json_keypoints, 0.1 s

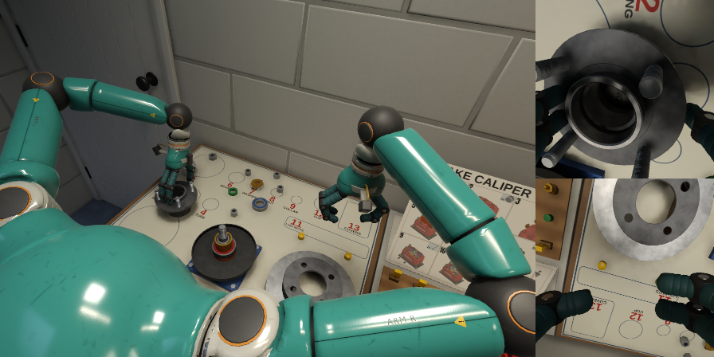R 416 -304 216, -1 0 -100, -33 94 0, 47, tips 0 -33 129, 12 31 130, -12 31 130. L 430 189 64, -24 -1 -97, 97 5 -24, 95, tips 0 56 146, 12 -56 147, -12 -56 147. Base. Camera -46 -302 710, 68 29 -67, 43 -90 5
{"right": {"points": [417.4, -303.5, 335.7, 427.3, -335.1, 215.6, 404.9, -272.0, 215.8], "thumb": [0.0, -32.9, 129.2], "index": [11.5, 31.4, 130.2], "middle": [-11.5, 31.0, 130.4]}, "left": {"points": [459.6, 190.6, 180.0, 486.2, 192.2, 49.6, 374.7, 186.4, 77.5], "thumb": [0.0, 56.3, 145.8], "index": [11.5, -55.9, 146.8], "middle": [-11.5, -55.9, 146.7]}, "base": [0.0, 0.0, 0.000]}

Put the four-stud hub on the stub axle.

{"right": {"points": [417.4, -303.5, 335.6, 427.4, -335.1, 215.5, 404.9, -271.9, 215.7], "thumb": [0.0, -32.9, 129.1], "index": [11.5, 31.0, 130.0], "middle": [-11.5, 30.4, 130.0]}, "left": {"points": [459.8, 190.9, 180.0, 482.5, 192.2, 50.7, 378.9, 186.8, 76.6], "thumb": [0.0, 52.8, 145.8], "index": [11.5, -48.7, 146.8], "middle": [-11.5, -53.3, 145.7]}, "base": [-0.2, -0.1, 0.000]}
